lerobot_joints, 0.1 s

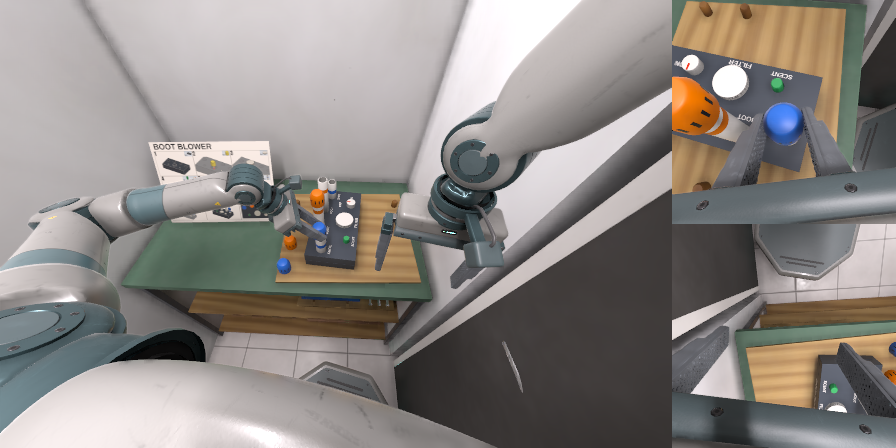R joints 158 -3 -146 140 154 -22 58, 354 -74 327, 0 0 -100, 0 100 0, 128. L joints 48 59 -60 132 -114 63 6, 506 173 174, 29 -50 -82, -87 -50 0, 42. Torso joints 788. Camera 128 22 707, 61 16 -78, 26 -97 0
{"right_j1.pos": 157.9, "right_j2.pos": -3.2, "right_j3.pos": -146.1, "right_j4.pos": 139.9, "right_j5.pos": 153.6, "right_j6.pos": -22.0, "right_j7.pos": 57.5, "right_grip.pos": 100, "left_j1.pos": 48.3, "left_j2.pos": 59.0, "left_j3.pos": -60.0, "left_j4.pos": 131.7, "left_j5.pos": -113.6, "left_j6.pos": 63.2, "left_j7.pos": 6.4, "left_grip.pos": 33, "t1.pos": 787.8}

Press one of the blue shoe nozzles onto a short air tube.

{"right_j1.pos": 157.9, "right_j2.pos": -3.2, "right_j3.pos": -146.1, "right_j4.pos": 139.9, "right_j5.pos": 153.6, "right_j6.pos": -22.0, "right_j7.pos": 57.5, "right_grip.pos": 100, "left_j1.pos": 47.7, "left_j2.pos": 59.0, "left_j3.pos": -60.0, "left_j4.pos": 131.3, "left_j5.pos": -113.9, "left_j6.pos": 62.3, "left_j7.pos": 6.1, "left_grip.pos": 25, "t1.pos": 787.8}
